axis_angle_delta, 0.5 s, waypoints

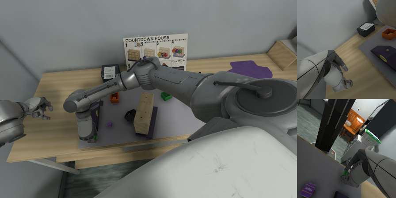R 480 60 41, 0 0 -100, -89 46 0, 6, tips 16 35 134, 17 69 135, 7 47 74, -11 44 66. L 673 195 141, 0 0 -100, -91 42 0, 18, tips 15 -27 134, 16 -75 135, 7 -47 80, -11 -43 71. Base. Head -33 55. Camera 117 -37 757, 47 -32 -82, -55 -84 0

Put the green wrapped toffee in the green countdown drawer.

right position: 0.2 -7.5 6.5; rotation: 0.03 -0.01 -1.00 10.0; gripper: 0.0; thumb: 0.1 1.2 -0.3; index: 0.2 -1.0 -0.3; middle: 0.0 0.1 -0.6; ring: 0.0 0.2 -0.5
left position: 0.0 0.0 0.0; rotation: 1.00 -0.05 0.03 0.1; thumb: 0.0 0.0 0.0; index: 0.0 0.0 0.0; middle: 0.0 0.0 -0.1; ring: 0.0 0.0 -0.1
base: 0.0 0.0 0.0
